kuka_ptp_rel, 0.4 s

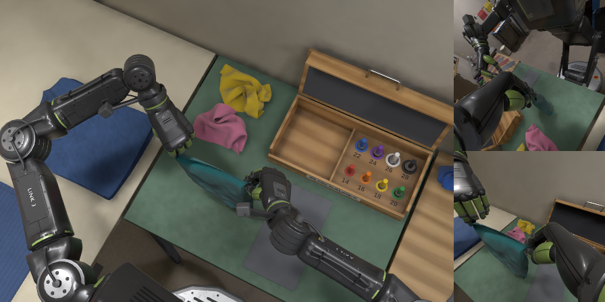R joints 88 44 -79 130 59 -62 92, 417 -1 1123, -3 53 -85, 98 19 8, 0, tips 16 47 123, 24 55 126, 5 49 125, -13 47 122, -28 49 110. L joints 96 52 -82 91 131 -93 -73, 418 200 1131, 0 -1 -100, 49 87 -1, 0, tips 15 -56 120, 24 -57 127, 5 -39 121, -13 -47 122, -27 -49 109. Torso joints 473. Base. Camera 84 -174 2371, 29 19 -94, 45 -89 -4

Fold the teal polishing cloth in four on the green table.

R: PTP_REL {A1 1.16, A2 0.01, A3 0.34, A4 -0.52, A5 2.67, A6 -0.34, A7 -2.45}
R: GRIP(0.3)
L: PTP_REL {A1 -0.33, A2 0.59, A3 -0.01, A4 0.76, A5 -0.13, A6 0.30, A7 -0.06}
